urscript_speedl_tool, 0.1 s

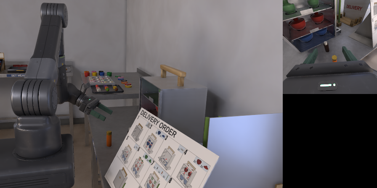R -157 393 1144, 88 44 -20, -23 2 -97, 83. Base. Camera 1306, 1 24 97, 100 -3 0

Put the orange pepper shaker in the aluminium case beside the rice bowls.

speedl(in_tool([-0.097, 0.013, -0.074, -0.24, -0.16, 0.13]), a=5)
rq_move(62)
set_base([0.000, 0.000, 0.00])
